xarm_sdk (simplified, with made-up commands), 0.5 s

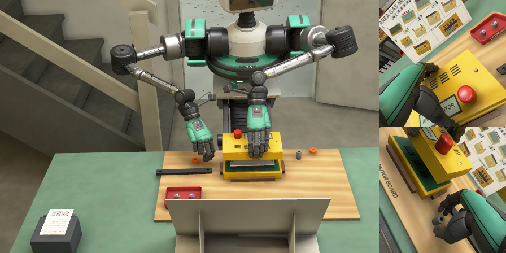R 481 -163 41, 1 1 -100, 87 50 2, 29, tips 15 25 124, 24 69 125, 6 69 126, -10 40 66, -21 39 60. L 537 2 118, -1 -3 -100, -100 0 1, 96, tips 15 19 119, 21 -113 120, 4 -111 123, -12 -112 120, -28 -105 102. Base. Camera 2077 -64 1151, -85 -8 -53, -6 100 -6
right.set_servo_cartesian([481.1, -163.2, 40.7, 178.9, -0.3, 119.8])
right.set_gripper_position(260)
right.move_thumb(15.1, 24.6, 124.2)
right.move_index(23.7, 68.9, 125.5)
right.move_middle(6.2, 69.1, 125.6)
right.move_ring(-9.6, 40.0, 66.4)
right.move_little(-21.0, 39.3, 59.9)
left.set_servo_cartesian([536.9, 1.6, 117.8, 179.3, -2.0, -90.2])
left.set_gripper_position(850)
left.move_thumb(15.2, 19.5, 119.3)
left.move_index(21.3, -112.7, 120.3)
left.move_middle(4.1, -111.4, 122.8)
left.move_ring(-12.0, -111.5, 119.6)
left.move_little(-28.4, -105.1, 101.8)
base.move(0.0, 0.0, 0.0)

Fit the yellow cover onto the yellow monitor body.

right.set_servo_cartesian([481.0, -163.2, 40.8, 178.9, -0.3, 119.8])
right.set_gripper_position(261)
right.move_thumb(15.2, 24.5, 124.3)
right.move_index(23.6, 68.1, 125.5)
right.move_middle(6.2, 69.3, 125.7)
right.move_ring(-9.7, 40.7, 65.9)
right.move_little(-20.8, 39.3, 60.0)
left.set_servo_cartesian([537.7, 1.4, 108.0, 179.3, -2.0, -90.3])
left.move_thumb(12.2, 3.5, 123.3)
left.move_index(20.7, -97.1, 125.1)
left.move_middle(4.7, -102.3, 124.4)
left.move_ring(-12.0, -104.5, 121.6)
left.move_little(-28.4, -105.5, 101.7)
base.move(0.1, 0.0, 0.0)
